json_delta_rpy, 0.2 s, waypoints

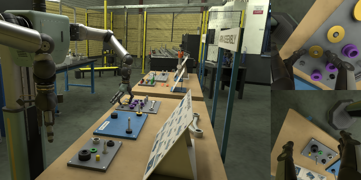R 374 -370 149, -1 0 -100, -71 71 1, 126, tips 0 -75 145, 23 74 147, 0 74 147, -23 74 147. L 374 450 18, -1 0 -100, 71 70 -1, 53, tips 0 36 145, 23 -102 130, 0 -34 146, -23 -103 129. Base. Camera 908 -986 499, -29 92 -24, 95 31 3

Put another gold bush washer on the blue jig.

{"right": {"position": {"x": -0.3, "y": -0.1, "z": 0.1}, "index": {"index_x": 0.0, "index_y": -0.1, "index_z": 0.0}, "middle": {"middle_x": 0.0, "middle_y": -0.1, "middle_z": 0.0}, "ring": {"ring_x": 0.0, "ring_y": -0.1, "ring_z": 0.0}}, "left": {"position": {"x": -0.4, "y": 0.4, "z": -1.8}, "rotation": {"roll": 0.4, "pitch": -0.3, "yaw": 0.0}, "thumb": {"thumb_x": 0.0, "thumb_y": 0.4, "thumb_z": 0.0}, "index": {"index_x": 0.0, "index_y": -0.3, "index_z": -0.2}, "middle": {"middle_x": 0.0, "middle_y": -0.4, "middle_z": 0.0}, "ring": {"ring_x": 0.0, "ring_y": -0.1, "ring_z": -0.1}}}
